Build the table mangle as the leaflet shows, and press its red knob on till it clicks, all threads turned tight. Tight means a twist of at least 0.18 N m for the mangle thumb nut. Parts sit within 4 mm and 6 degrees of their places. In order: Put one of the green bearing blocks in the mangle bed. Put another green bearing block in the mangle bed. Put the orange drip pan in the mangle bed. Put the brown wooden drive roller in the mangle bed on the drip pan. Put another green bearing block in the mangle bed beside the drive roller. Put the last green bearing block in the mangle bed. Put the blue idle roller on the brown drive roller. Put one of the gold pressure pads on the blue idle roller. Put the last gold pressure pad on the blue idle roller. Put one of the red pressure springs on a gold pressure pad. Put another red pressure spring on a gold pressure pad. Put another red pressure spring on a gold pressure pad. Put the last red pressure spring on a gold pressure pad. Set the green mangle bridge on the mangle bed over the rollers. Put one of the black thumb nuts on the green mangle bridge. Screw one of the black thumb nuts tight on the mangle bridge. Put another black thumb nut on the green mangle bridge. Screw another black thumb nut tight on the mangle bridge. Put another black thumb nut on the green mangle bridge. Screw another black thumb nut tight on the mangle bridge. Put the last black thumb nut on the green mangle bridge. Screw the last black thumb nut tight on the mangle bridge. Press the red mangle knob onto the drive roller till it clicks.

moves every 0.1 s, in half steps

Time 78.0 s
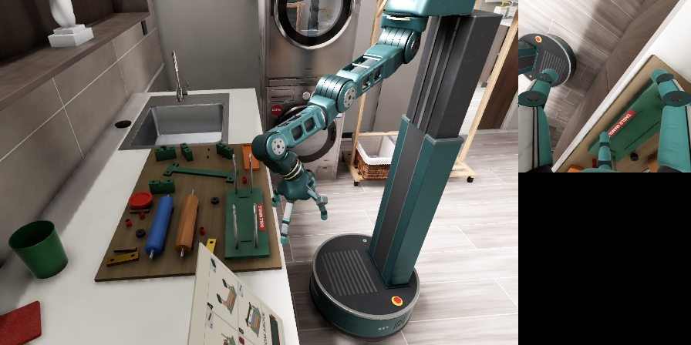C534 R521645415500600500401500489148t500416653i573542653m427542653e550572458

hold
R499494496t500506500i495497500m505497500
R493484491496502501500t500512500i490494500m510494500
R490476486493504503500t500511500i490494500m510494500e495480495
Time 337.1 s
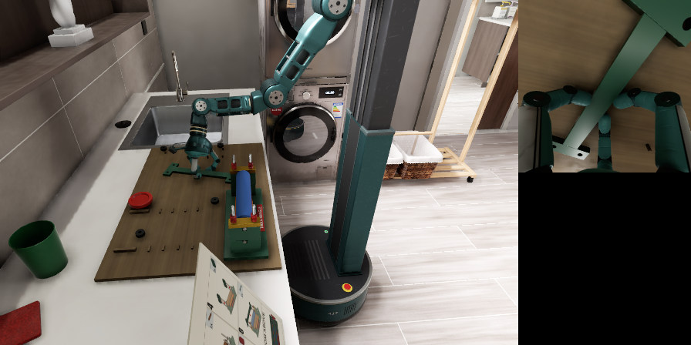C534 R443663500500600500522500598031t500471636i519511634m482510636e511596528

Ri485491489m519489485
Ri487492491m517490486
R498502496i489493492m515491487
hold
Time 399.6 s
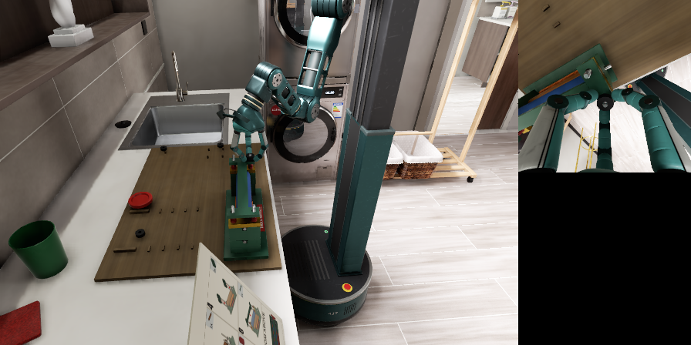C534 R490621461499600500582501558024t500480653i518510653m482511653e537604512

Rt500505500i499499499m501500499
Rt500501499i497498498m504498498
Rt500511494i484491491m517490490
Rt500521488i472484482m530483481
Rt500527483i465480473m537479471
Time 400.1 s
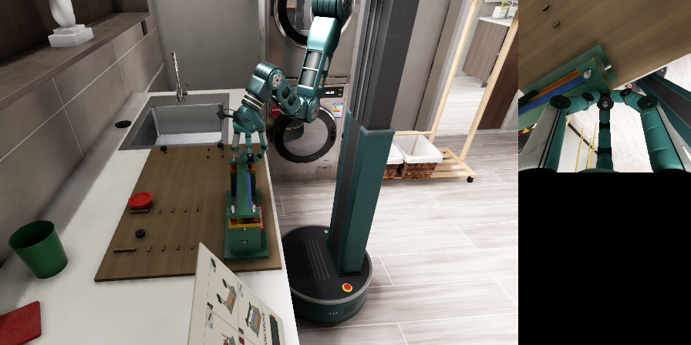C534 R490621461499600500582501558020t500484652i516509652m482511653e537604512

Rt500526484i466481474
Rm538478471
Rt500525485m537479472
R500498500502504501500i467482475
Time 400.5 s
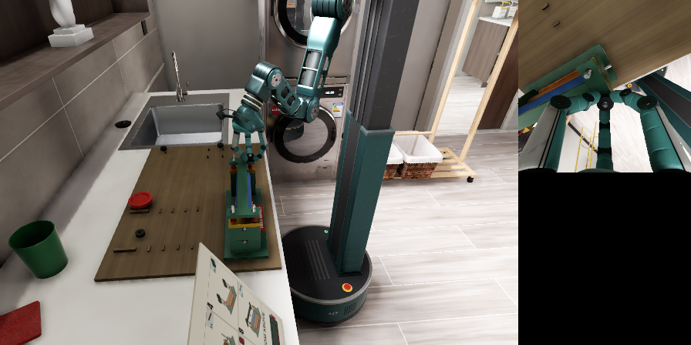C534 R490621461500600499582500558020t500484651i515509652m482511653e537604512

R500498500502526501500i467482475m538478471
R500498500501550503500
R501498498501562503500
R501498498501560503500t500524485i467483475
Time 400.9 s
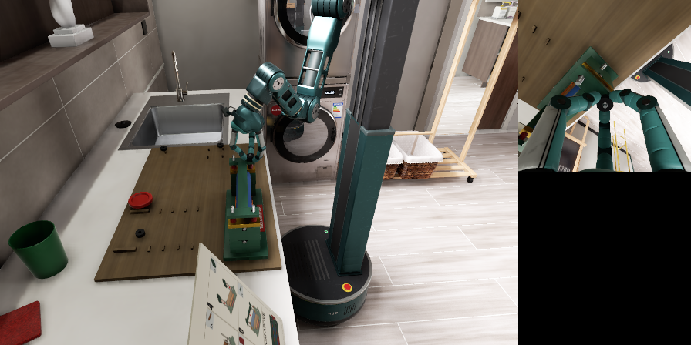C534 R490621462501600499596500528020t500484651i515509652m481511654e537603510

R501498498501540503500i467483475
Ri466483475m540478468
Ri466483475
Ri466483475m538479469
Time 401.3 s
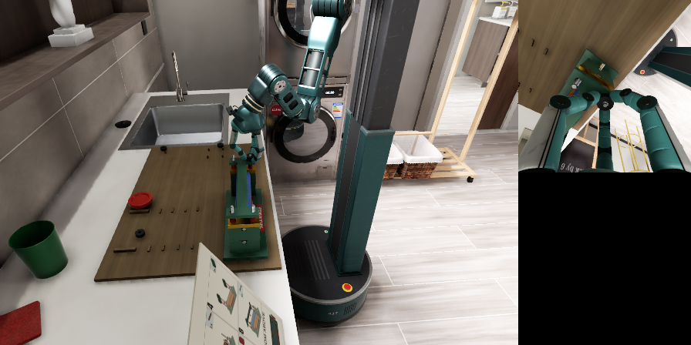C534 R490621461500600499599500517020t500484651i516509652m482510654e537603508

Ri466483475
Ri466483475
R499498502502514501500i466483474
R499498502500536500500i466483474
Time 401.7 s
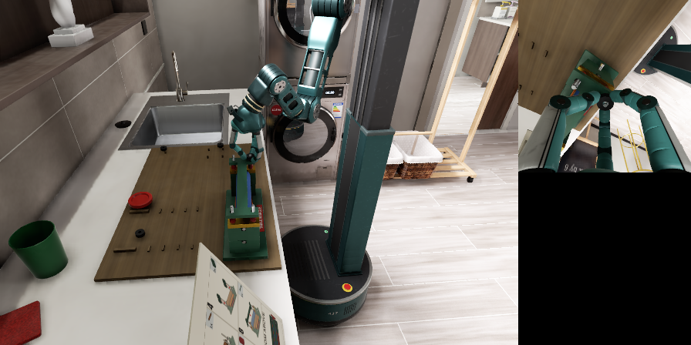C534 R490621461500600500599500510019t500484651i516509652m483510654e537603507

R499498502500552500500i466483474m538479468
R501498503502558501500t499523486i464483474m536480470
R503498502502548501500i464482474m534481472
R503498502i463482474m535481473
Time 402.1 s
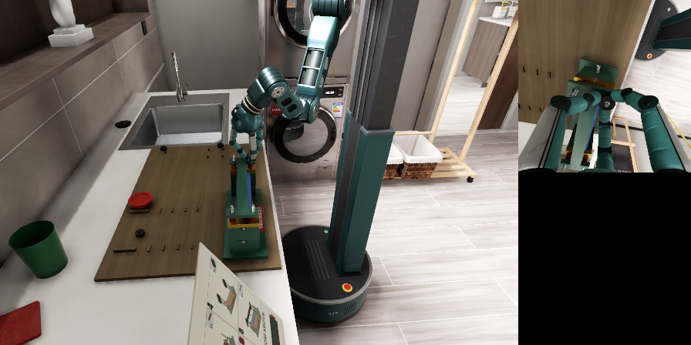C534 R490621461500600500597500476018t500485651i517510653m485509652e536601503

R502498501499508502500i464483473m535481472
Ri463483473m535481472
Ri463483474m535482473
Ri463483474m535482473
Rt500517491i471486482m528486481
Rt500506497i489495495m510495495
Rt500499500i501500500m499500500
Rt500499500
R502500501t500499500i501501500m499500500
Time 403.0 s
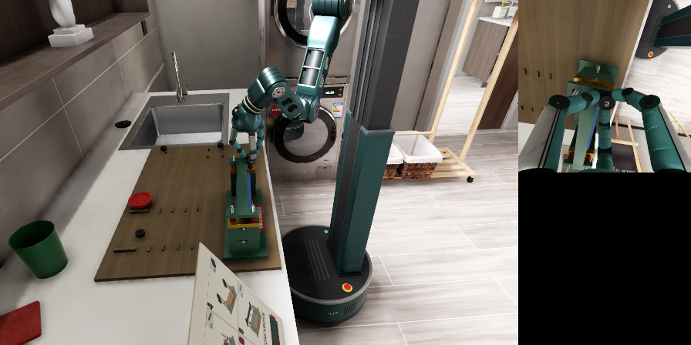C534 R490621461499600500597501475023t500482652i519511653m482510653e536601503

Rt500499499i501501499m499501499
Rt500496499i503502499m496502499
Rt500494501
Ri502501500
hold
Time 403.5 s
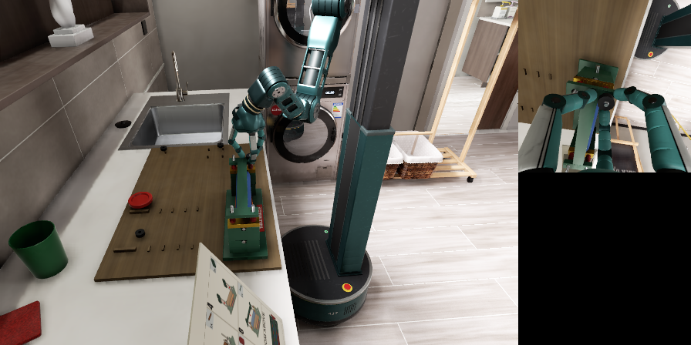C534 R490621461499600500597501475032t500477652i522513652m479512652e536601503

R500500500500494500500
R500500500501468498500t500499500
R500500500501440498500
R500500500500424500500
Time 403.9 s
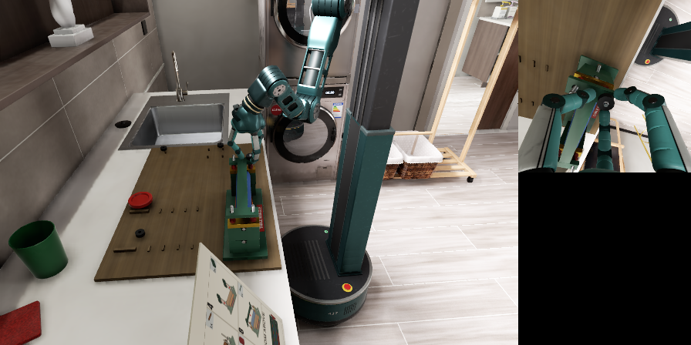C534 R490621461500600500600500497033t500475652i522513652m478512652e537602505

R501500503499420502500
R499498502499422502500
R500498500500428500500
R498500499500454500500
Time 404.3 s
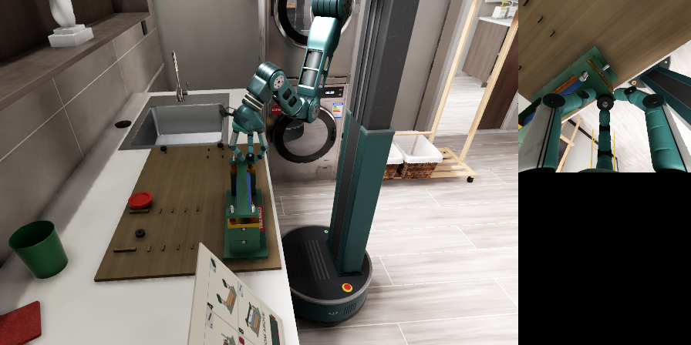C534 R490621461499600500586500551033t500475652i522513652m478512652e537604511

hold
R500500500498498499500
hold
R502500501500500500500
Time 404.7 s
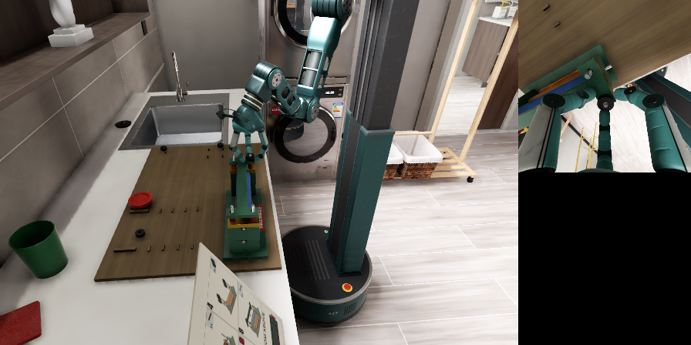C534 R490621461500600499582501558033t500475652i522513652m478512652e537604512

Rt500502500i498499500m501499500
Rt500504500i496498500m503498500
Rt500504500
Rt500504500i496498500m503498500
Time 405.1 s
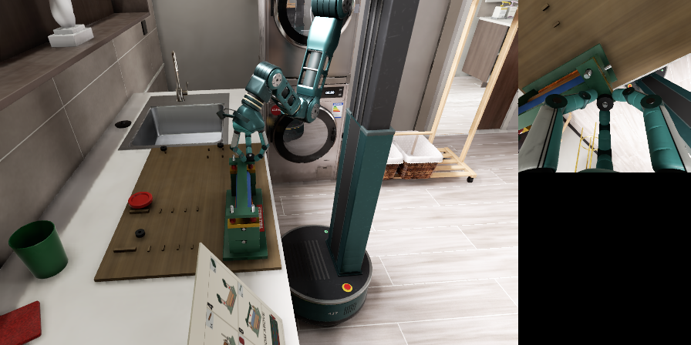C534 R490621461499600500582501558027t500479652i519511652m480511652e537604512

Rt500504500i496498500m503498500
Rt500504500i496498500m499500500
Rt500501500i499500500m501500500
Rt500510495i487492493m514492493
Rt500518490i477487485m525486485
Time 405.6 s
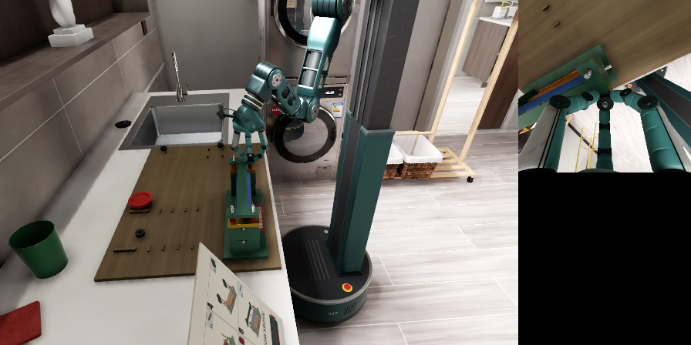C534 R490621461499600500582501558020t500483652i516509652m482510652e537604512

Rt500519489i476486484m525486484
Rm524486485
Rt500518490i475486484m525485484
Rt500521488i473484480m528484480
Rt500523486i470483477m531482477
R500498500500504500500t500525485i469482476m533481476
R500498500500524500500t500524485
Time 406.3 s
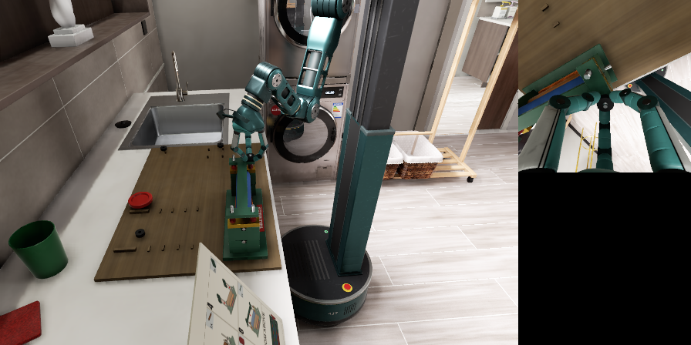C534 R490621461500600500582500557019t500484651i515509651m483510651e537604512

R502498501500548500500
R500498500500560500500t500521487i472484479m530482478
R501498498500558500500t500522487i471484478m531482477
R502498497499538502500t500523487i470484477m533481476
